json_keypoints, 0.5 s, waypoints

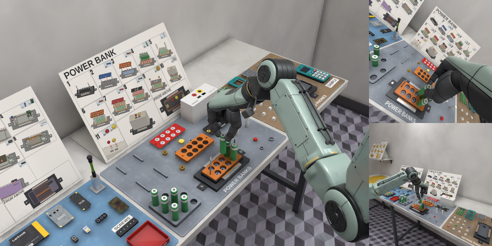R 541 -78 947, 0 1 -100, 97 23 0, 4, tips 20 40 148, 21 72 150, 8 54 76, -13 52 67. Base. Camera -53 497 1665, 62 -46 -64, -62 -79 -3
{"arm": {"points": [540.9, -79.1, 1066.9, 529.3, -81.1, 946.9, 552.3, -75.8, 947.0], "thumb": [19.6, 40.1, 148.2], "index": [21.2, 71.5, 150.4], "middle": [8.3, 54.1, 75.9], "ring": [-13.4, 52.2, 67.2]}, "base": [0.0, 0.0, 0.000]}

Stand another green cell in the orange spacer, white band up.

{"arm": {"points": [539.7, -79.3, 1053.6, 531.2, -80.4, 933.5, 550.7, -76.1, 933.8], "thumb": [20.5, 51.6, 144.8], "index": [23.5, 59.4, 146.1], "middle": [8.3, 53.3, 76.6], "ring": [-13.4, 52.3, 67.2]}}
